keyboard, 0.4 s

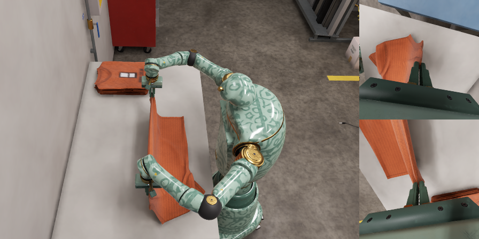R -87 1348 1384, -1 100 0, -100 -1 -3, 4. L -66 1349 767, 1 100 0, -100 1 -4, 5. Base. Camera 1563, 4 75 67, 100 -5 0

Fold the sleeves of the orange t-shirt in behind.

R> a30 f28 s1 j1 x4 L> a28 f27 s1 j1 z2
